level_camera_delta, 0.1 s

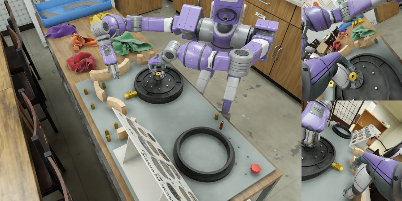R -223 824 990, 0 100 0, 33 0 -94, 68, tips 15 5 124, 24 88 126, 6 88 125, -10 40 66. L 1 862 1008, 1 100 -1, 77 -2 -64, 27, tips 14 -25 125, 23 -68 125, 6 -66 125, -10 -41 59. Base. Camera 967, -3 73 69, 100 4 0

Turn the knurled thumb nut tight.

R500500500500500500501t500501500i500500500m500500500r500500499 L501500500501459500509t501504499i500496500m500494500r500501506
